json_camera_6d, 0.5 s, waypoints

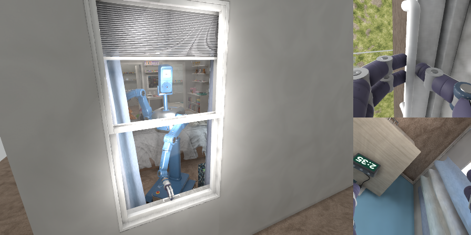R -511 65 1536, 3 96 27, 92 8 -39, 126, tips 0 -75 146, 12 74 147, -12 74 147. L -43 657 1338, 37 61 -70, -14 78 61, 7, tips 0 12 145, 12 -12 146, -12 -12 146. Camera 1700, -3 -96 -27
{"right": {"position": [-0.511, 0.065, 1.536], "rotation": [0.393, -0.261, 0.882, 0.919, 0.078, -0.386], "gripper": 0.126, "thumb": [0.000, -0.075, 0.146], "index": [0.012, 0.074, 0.147], "middle": [-0.012, 0.074, 0.147]}, "left": {"position": [-0.043, 0.657, 1.338], "rotation": [-0.918, 0.130, -0.374, -0.136, 0.783, 0.607], "gripper": 0.007, "thumb": [0.000, 0.012, 0.145], "index": [0.012, -0.012, 0.146], "middle": [-0.012, -0.012, 0.146]}}

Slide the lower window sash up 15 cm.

{"right": {"position": [-0.511, 0.065, 1.536], "rotation": [0.393, -0.261, 0.882, 0.919, 0.078, -0.387], "gripper": 0.126, "thumb": [0.000, -0.075, 0.146], "index": [0.012, 0.074, 0.147], "middle": [-0.012, 0.074, 0.147]}, "left": {"position": [-0.043, 0.657, 1.338], "rotation": [-0.918, 0.131, -0.375, -0.136, 0.784, 0.606], "gripper": 0.000, "thumb": [0.000, 0.007, 0.145], "index": [0.012, -0.007, 0.147], "middle": [-0.012, -0.008, 0.147]}}
